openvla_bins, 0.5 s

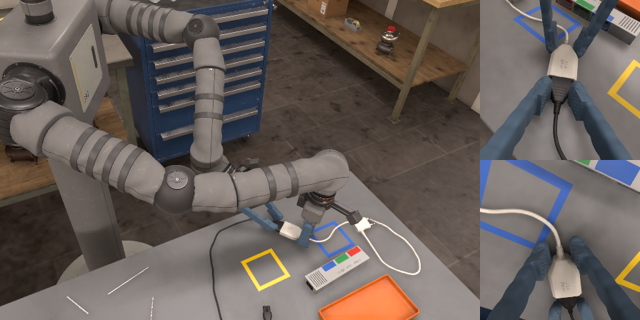R 172 199 1073, -9 71 70, -44 60 -67, 25. L 90 163 1096, 71 69 17, -43 61 -67, 22. Camera 1747, 5 -73 -69

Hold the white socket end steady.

123 126 130 128 128 128 46 138 132 125 127 129 127 38
